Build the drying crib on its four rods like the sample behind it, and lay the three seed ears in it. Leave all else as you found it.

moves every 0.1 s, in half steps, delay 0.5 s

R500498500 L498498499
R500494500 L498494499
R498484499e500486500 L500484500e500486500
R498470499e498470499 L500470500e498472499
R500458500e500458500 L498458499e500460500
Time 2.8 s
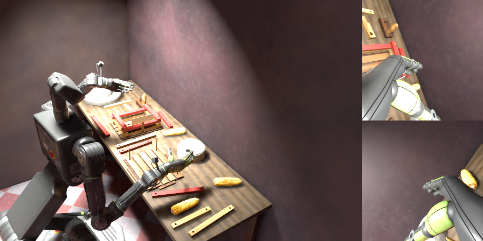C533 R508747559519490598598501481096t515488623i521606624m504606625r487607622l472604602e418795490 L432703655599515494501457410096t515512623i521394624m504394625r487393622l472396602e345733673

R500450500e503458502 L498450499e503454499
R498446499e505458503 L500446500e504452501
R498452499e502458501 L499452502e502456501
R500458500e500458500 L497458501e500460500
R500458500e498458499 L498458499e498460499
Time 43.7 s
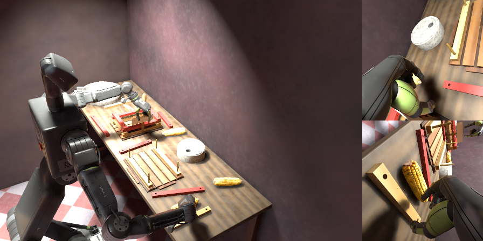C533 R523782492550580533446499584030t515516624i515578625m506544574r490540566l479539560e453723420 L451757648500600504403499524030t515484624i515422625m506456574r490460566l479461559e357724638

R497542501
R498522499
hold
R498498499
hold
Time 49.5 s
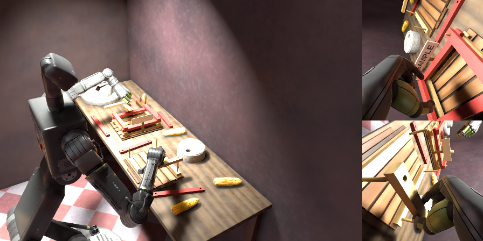C533 R486765556549581532446500584012t516527624i516563626m507545563r490543556l479540553e464739450 L420752691541587528444500583030t515484624i515422625m506456574r490460566l479461559e344715642

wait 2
R498498499503496499500
R500502500504494500500
R500506500
R498508499502498501500
R496512498
R499514497
R499518497
R499522497
R499536497
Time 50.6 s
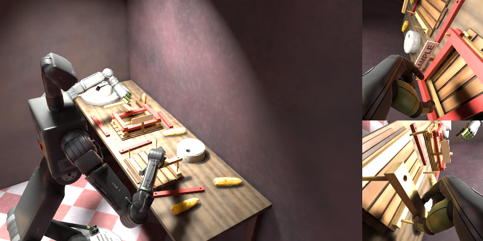C533 R486765556549580535443499582012t516527624i516563626m507545563r490543556l479540553e464739449 L420752691541587528444500583030t515484624i515422625m506456574r490460566l479461559e344715642

R502550496
R500556496
R499554497
R499538497
R499520497
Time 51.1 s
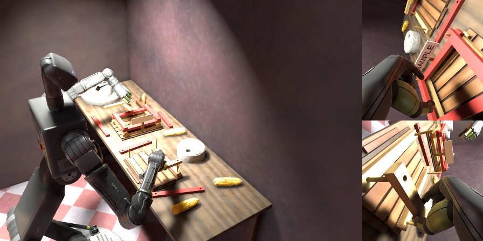C533 R486771556548580535443498582012t516527624i516563626m507545563r490543556l479540553e462740449 L420752691541587528444500583030t515484624i515422625m506456574r490460566l479461559e344715642

R499508497
hold
hold
Rt501508498i501491498l500499501 L484496501t500506500i500494500
Rt500503499i500497499l500500501 L467496504t500515500i500485500
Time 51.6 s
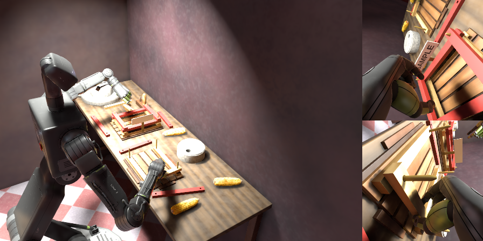C533 R486784556548580535443498582012t516527624i516563626m507545563r490543556l479540553e459743449 L420752691541587528444500583030t515484624i515422625m506456574r490460566l479461559e344715642

Rt500499500i500501500l500501500 L453496506e467486500
R501494498t500497500i500503500l500501500e498504504 L447496508
R501472498498500504500t500495500i500505500e505498504 L449496509
R499452497498500510500t500491500i500510499m500499505r500498503l500500502 L457498506
R506448492497502521500t500494500i500508499m500499506r500499503l500500503 L464496505
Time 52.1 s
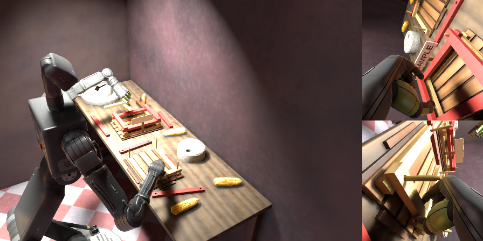C533 R486785556548580535443498582012t516527624i515564626m507545563r490543556l479539553e458743449 L418752692541587528444500583034t515487624i515419625m506456574r490460566l479461559e343715642

R508460484495502533500t499498501i500504500m500500506r500498507l500499503 L475498501
R511464472495502538500t499501500m500500506l500500502 L487496500
R513464462497502539500m500500505r500500504l500500502
R517464450497502539500t500501500m500499504r500500502
R519464441498502537500r500500502l500500502
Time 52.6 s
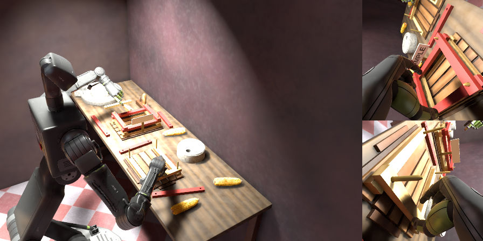C533 R486779556544583534443496582023t516520624i515571625m507544565r490542558l478540554e460742449 L405751694542586528444500583053t515499624i515407625m506456574r490460566l479461559e335712642

R521462428498502537500
R522464420500502538500
R523468418501502540500r500499501l501500501
R521472422502502538500
R521472428502500538500
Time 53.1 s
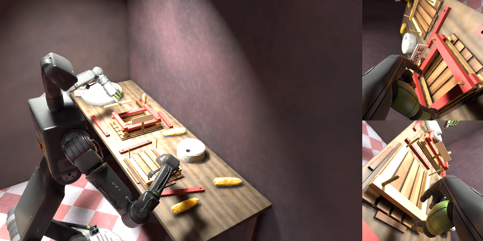C533 R488769546513594530449481584023t515520624i515573626m507543573r490541564l478540557e466735447 L403751695541587528444500583053t515500624i515407625m506456574r490460566l479461559e333711642

R519476432502500538500l500499501
R517478435503502537500 L499498497
R517478435504502537500
R516480437505502536500
R517482441504500533500
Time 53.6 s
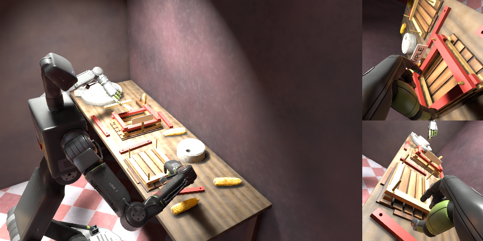C533 R493761526480593531461464585023t515520624i515573626m507543574r490540566l479540559e466728438 L403751695541587528444500583053t515500624i515407625m506456574r490460566l479461559e333711642

R511486452503500526500
R506490468502500519500
R501494483502500510500
hold
hold
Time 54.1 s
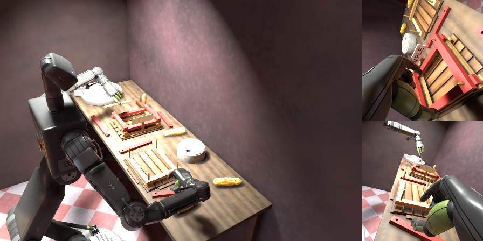C533 R497754509451580535477449583023t515520624i515573626m507543574r490540566l478539560e466726436 L403751695541587528444500583053t515500624i515407625m506456574r490460566l479461559e333711642

hold
hold
hold
R498500499
hold
hold
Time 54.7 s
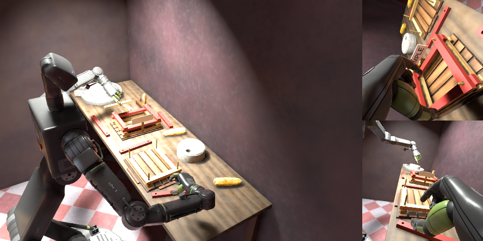C533 R499752503442573537483445582023t515520624i515573626m507543574r490540566l478539560e467726436 L403751695541587528444499583053t515500624i515407625m506456574r490460566l479461559e333711642

hold
B501503500
B505511500
B511523500
L497504505500500500500 B516536500
L497508512 B521545500
B524552500
B525556500
B526557500
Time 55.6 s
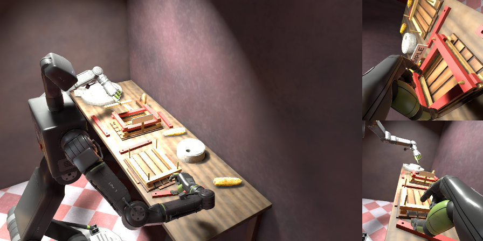C533 R498753504442573537483445582023t515520624i515573626m507543574r490540566l478539560e467726438 L403751695541587529444499583053t515500624i515407625m506456574r490460566l479461559e333711644

B525555500
B523549500
B519542500
B515533500
B510522500
